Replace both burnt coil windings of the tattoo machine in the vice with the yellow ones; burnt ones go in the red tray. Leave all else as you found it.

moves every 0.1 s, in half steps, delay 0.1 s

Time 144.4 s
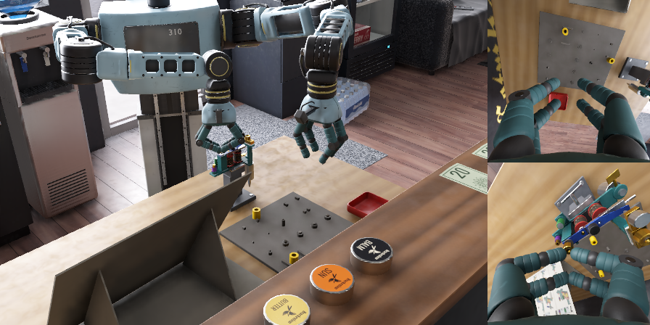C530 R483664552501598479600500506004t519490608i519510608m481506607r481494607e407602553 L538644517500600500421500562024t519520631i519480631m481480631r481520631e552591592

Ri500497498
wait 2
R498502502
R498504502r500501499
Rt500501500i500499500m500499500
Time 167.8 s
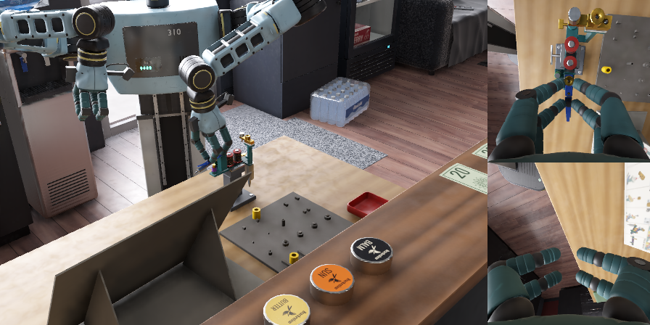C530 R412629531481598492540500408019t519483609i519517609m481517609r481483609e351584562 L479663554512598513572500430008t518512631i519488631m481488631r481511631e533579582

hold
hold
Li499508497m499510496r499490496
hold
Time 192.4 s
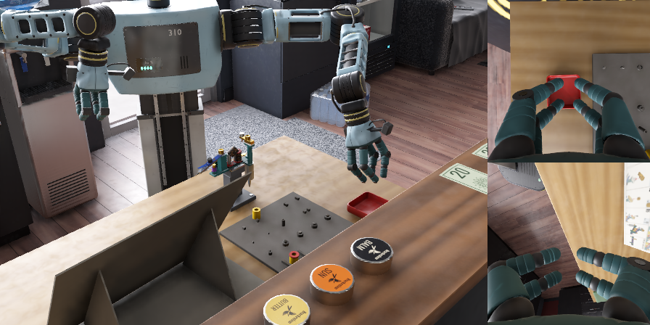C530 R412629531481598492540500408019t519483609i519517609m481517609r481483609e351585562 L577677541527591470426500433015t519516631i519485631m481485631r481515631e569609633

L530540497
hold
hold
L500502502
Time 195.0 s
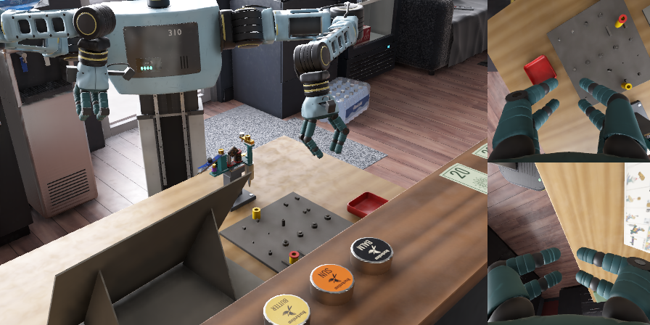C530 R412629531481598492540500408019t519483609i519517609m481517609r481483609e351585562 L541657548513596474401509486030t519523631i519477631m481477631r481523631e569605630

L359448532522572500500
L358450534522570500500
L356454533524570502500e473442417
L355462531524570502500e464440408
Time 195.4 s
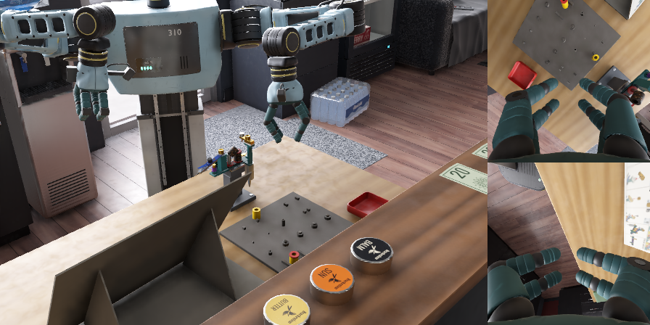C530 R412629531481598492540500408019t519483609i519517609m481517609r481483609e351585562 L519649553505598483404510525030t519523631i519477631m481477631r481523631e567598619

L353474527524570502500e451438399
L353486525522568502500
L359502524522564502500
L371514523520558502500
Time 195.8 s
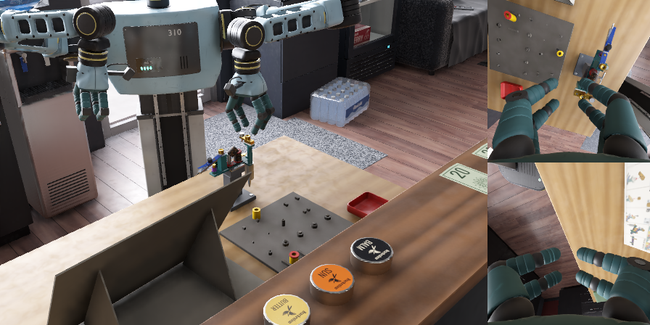C530 R412629531481598492540500408019t519483609i519517609m481517609r481483609e351585562 L496646556501600494420505559030t519523631i519477631m481477631r481523631e558589603

L406530518514540501500
L445538511
L475534508
hold
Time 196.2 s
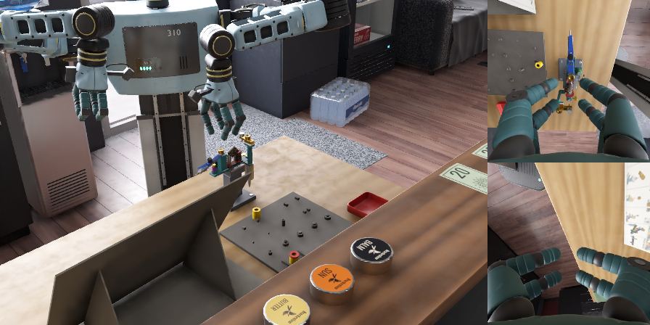C530 R412629531481598492540500408019t519483609i519517609m481517609r481483609e351585562 L484652558501600500431501572030t519523631i519477631m481477631r481523631e551588593

L498508504500502502500
hold
hold
hold
hold
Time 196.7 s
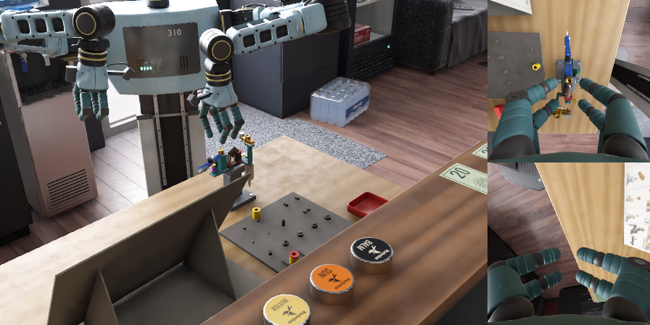C530 R412629531481598492540500408019t519483609i519517609m481517609r481483609e351585562 L483653559500600500432500573030t519523631i519477631m481477631r481523631e551589593

hold
hold
hold
L502500502
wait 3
L507508507489508513500
L513518511477514528500
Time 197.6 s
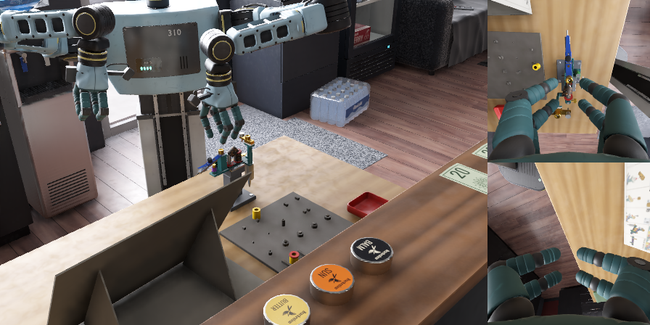C530 R412629531481598492540500408019t519483609i519517609m481517609r481483609e351585562 L484653559500600500432500573030t519523631i519477631m481477631r481523631e552590594

L519528516468520539500
L522534518468522541500
L517536514475516530500
L509540511
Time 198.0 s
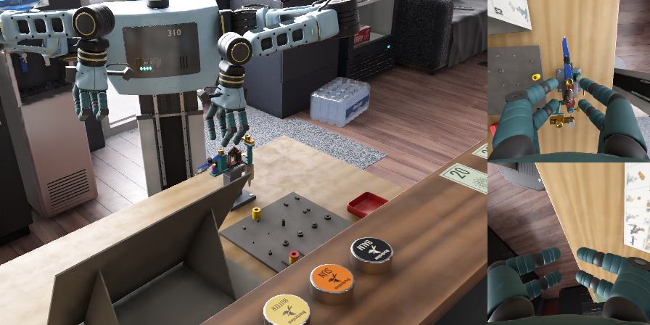C530 R412629531481598492540500408019t519483609i519517609m481517609r481483609e351585562 L486657560479597485440499580030t519523631i519477631m481477631r481523631e564599609

L504540504e510514519
L500536502t500495500i500505500m500505500r500495500
L500524502
L500512504t500495500m500505500r500495500
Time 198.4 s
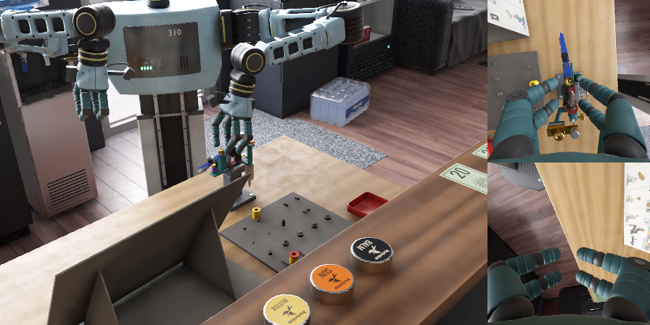C530 R412629531481598492540500408019t519483609i519517609m481517609r481483609e351585562 L487664561475595482442500581026t519521631i519479631m481479631r481521631e565601612

Lt500499500i500501500m500501500r500499500
Lt500497499i500504499m500505499r500496499
Lt500498500i500503500m500502500r500498500
Lt500497499i500504499m500504499r500496499
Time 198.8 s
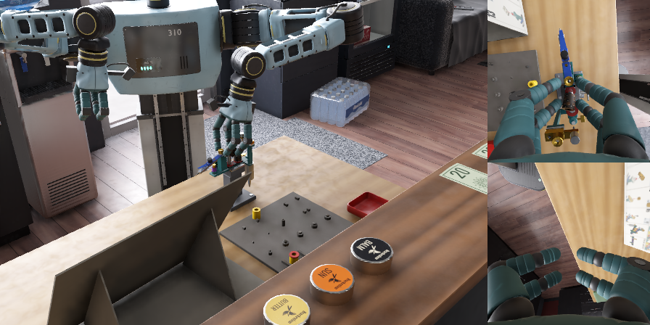C530 R412629531481598492540500408019t519483609i519517609m481517609r481483609e351585562 L487665561475595482442500581018t519517631i519482631m481483631r481518631e565601612

Lm500503499
Lt500501500i500500501m500501500r500499500
Lt500501501i500499501
hold
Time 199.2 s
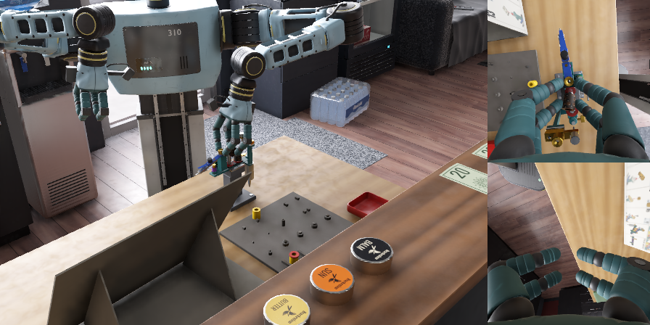C530 R412629531481598492540500408019t519483609i519517609m481517609r481483609e351585562 L487665561475595482442500581015t519515630i519485631m481484631r481517631e565601612

Lr500498500
hold
hold
Lt500497499i500504499m500504499r500496499
Li500505499m500505499
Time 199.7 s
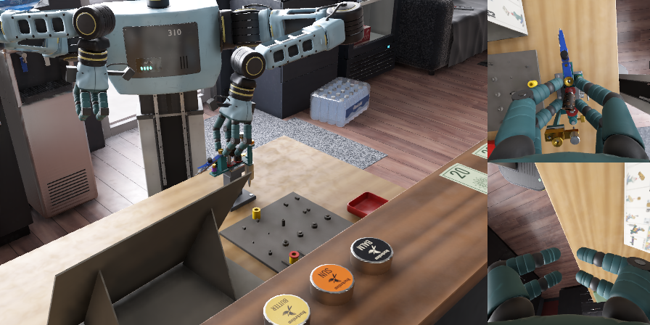C530 R412629531481598492540500408019t519483609i519517609m481517609r481483609e351585562 L487665561475595482442500581016t519516631i519484631m481483631r481517631e565601612

L498492502t500497499
L498478502
L498462500500498498500i500502499
L496450500502494496500
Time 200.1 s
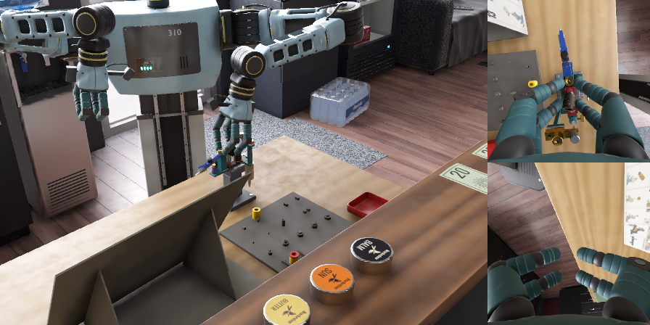C530 R412629531481598492540500408019t519483609i519517609m481517609r481483609e351585562 L487664561475595482442500581011t519514631i519486631m481484631r481517631e565601612

L501436494507486491500t500501501i500498501m500501500r500498500
L509418489509476487500r500497500
L521422488509472487500m500502500
L519446492r500496499
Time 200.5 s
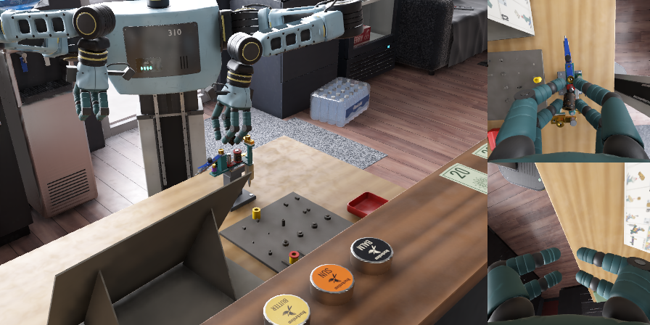C530 R412629531481598492540500408019t519483609i519517609m481517609r481483609e351585562 L488652560481597483435500576012t519514631i519486631m481484632r481516632e563595609

L512474499502488496500m500503499
L504490500500496498500r500496499
L500496502m500504499
Lr500496499
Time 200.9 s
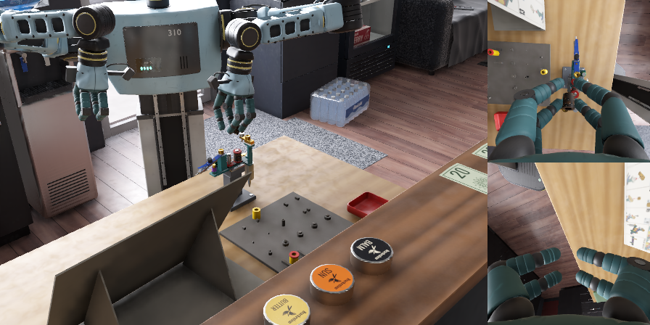C530 R412629531481598492540500408019t519483609i519517609m481517609r481483609e351585562 L490648559485597484430501571012t519514631i519486631m481484632r481516632e563594609

L500498502m500504499
L530496497496484500500r500495499
L573492490490462499500m500505498r500495498
L614496484486442501500
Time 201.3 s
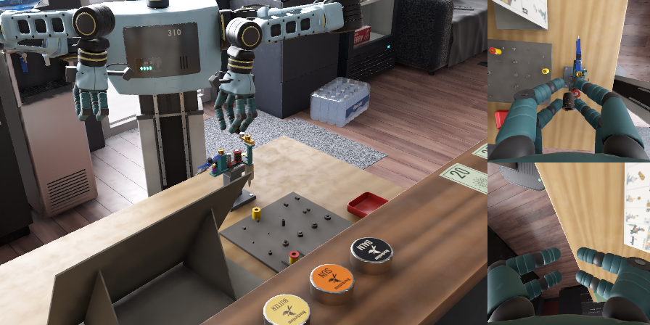C530 R412629531481598492540500408019t519483609i519517609m481517609r481483609e351585562 L492647558486597482427502568012t519514631i519486631m481484632r481516632e563594610

L638504480482432500500r500495498
L644520479482426500500m500505498
L645536477482424498500
L643548474482424498500m500506498r500494498
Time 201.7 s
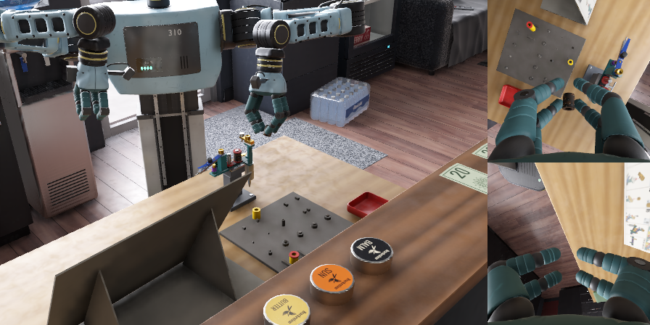C530 R412629531481598492540500408019t519483609i519517609m481517609r481483609e351585562 L516649554495595468406506532012t519514631i519486631m481484631r481516631e569604629

L641556472480424498500
L641560474480424498500
L641560476480422498500
L641560476480422498500m500507498
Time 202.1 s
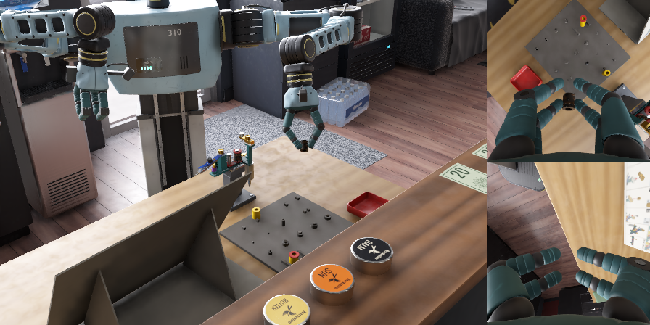C530 R412629531481598492540500408019t519483609i519517609m481517609r481483609e351585562 L536657549508592460400506496012t519514631i519486631m481484631r481515631e569609637

L639560476478422498500r500493498
L638564478478422498500
L636566478478422498500
L628572479482434498500r500493497
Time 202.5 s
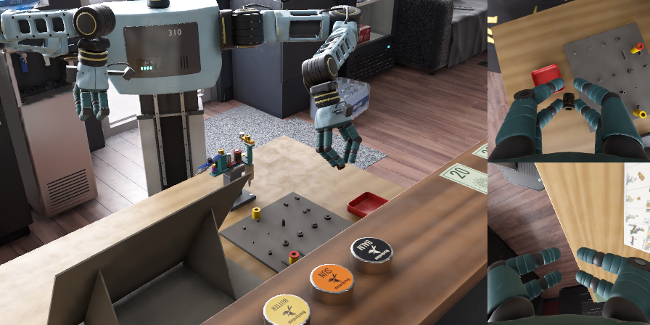C530 R412629531481598492540500408019t519483609i519517609m481517609r481483609e351585562 L562669545527587458414503449012t519514631i519486631m481485631r481515632e569611640

L616582480486452497500
L592580484492472497500r500492497
L567572490m500508497
L539548495
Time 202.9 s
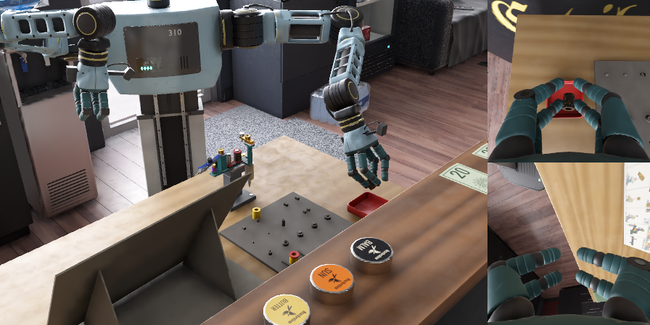C530 R412629531481598492540500408019t519483609i519517609m481517609r481483609e351585562 L579681541537584461427500432012t519514631i519486631m481485631r481515631e569611636

L518526500
hold
Lr500492497
Lm500508497
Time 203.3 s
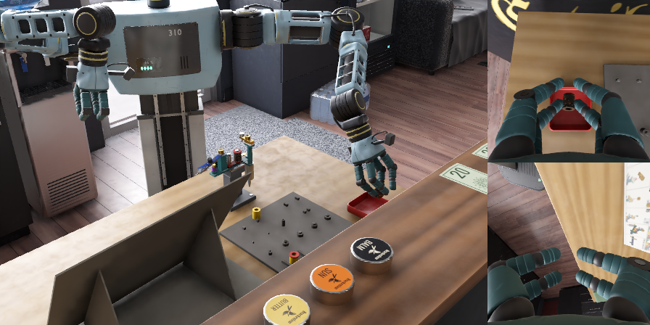C530 R412629531481598492540500408019t519483609i519517609m481517609r481483609e351585562 L581685541537584460427500432012t519514631i519486631m481485631r481515631e569611634

hold
Lr500491497
Lm500509497
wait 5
L496496500r500490497
hold
Lm500510497
L498498502
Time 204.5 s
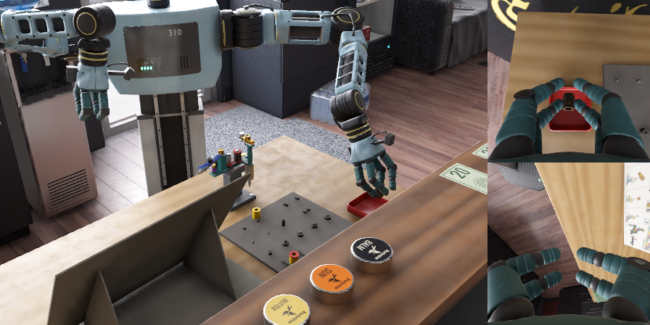C530 R412629531481598492540500408019t519483609i519517609m481517609r481483609e351585562 L581685541537584460427500432012t519514631i519486631m481485631r481515631e569611634

hold
hold
L496516502500496500500
L492532501500492500500r500489496
L492548501500490500500
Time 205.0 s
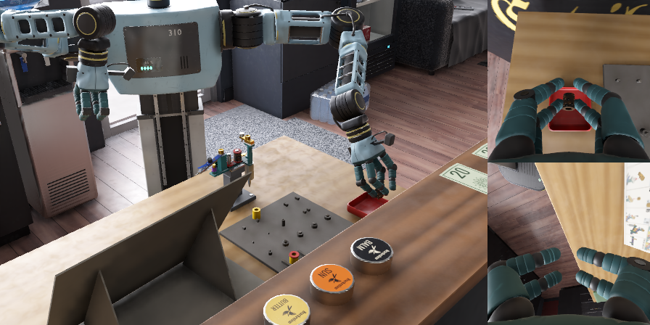C530 R412629531481598492540500408019t519483609i519517609m481517609r481483609e351585562 L581686541538584461428500431012t519514631i519486631m481485631r481515631e569612633

L492554501
L496550504m500510496
L496538504t500505500i500495500m500505497r500494497
L498522502t500507500i500493500m500502497r500497497
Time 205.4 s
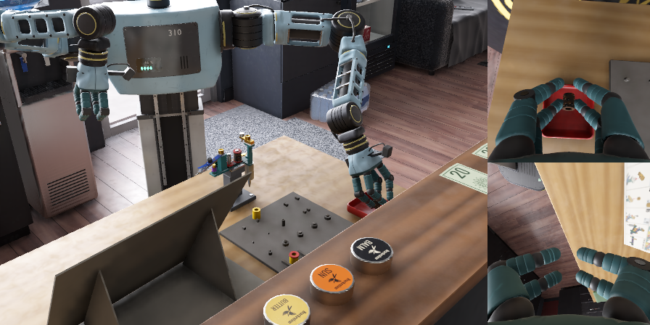C530 R412629531481598492540500408019t519483609i519517609m481517609r481483609e351585562 L580694541539584462430500428013t519514631i519486631m481485631r481515631e569613629

Lm500501497r500499497
Lm500500498r500500497
Lm500499499r500501498
L498498502r500501499
